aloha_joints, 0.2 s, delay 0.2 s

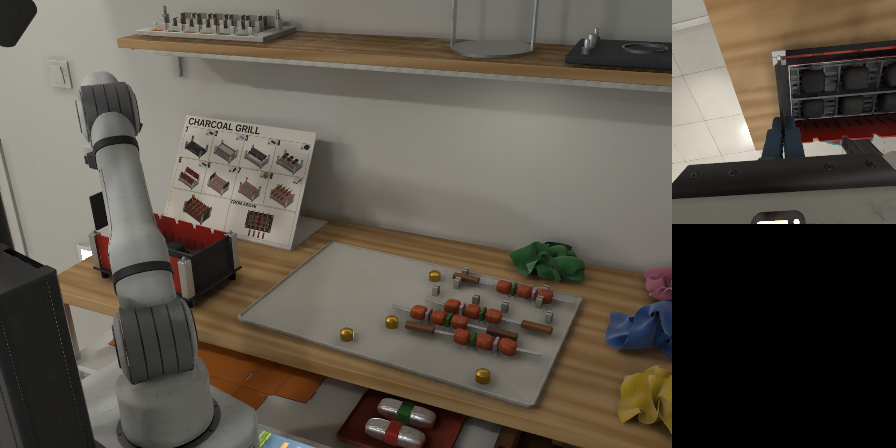R joints -60 40 65 0 74 54, 392 565 1044, 0 0 -100, 10 -99 0, 3. Torso joints 480. Base. Camera -457 -775 1638, 71 57 -42, 61 -79 -3
[-1.041, 0.706, 1.136, -0.004, 1.297, 0.940, 0.02, 0.480, 0.000, 0.000, 0.000]

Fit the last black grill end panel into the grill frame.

[-1.042, 0.713, 1.151, -0.006, 1.276, 0.942, 0.00, 0.480, 0.000, 0.000, 0.000]
